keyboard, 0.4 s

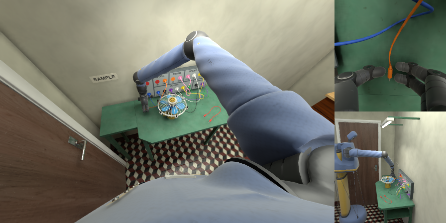R -208 835 668, -4 100 -1, 24 1 -97, 21, tips 0 -22 159, 15 21 160, -15 21 160. Base. Head -12 53. Camera 853, 0 80 60, 100 0 0

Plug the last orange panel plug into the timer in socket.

> d1 f13 q1 x1
